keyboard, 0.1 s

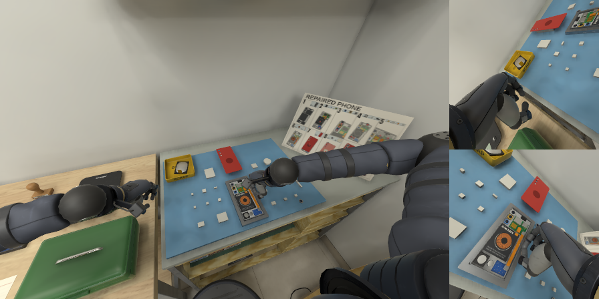R 126 529 313, 6 98 -19, -31 20 93, 0, tips 17 40 106, 19 51 108, 7 43 69, -10 41 61, -21 40 55. L -258 489 254, 0 100 0, -20 0 -98, 6, tips 18 -32 106, 18 -61 108, 7 -43 74, -10 -40 66, -21 -39 59. Base. Camera 1458, 0 68 73, 100 0 0

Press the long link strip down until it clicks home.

R> a2 f4 s1 index 1 -1 0
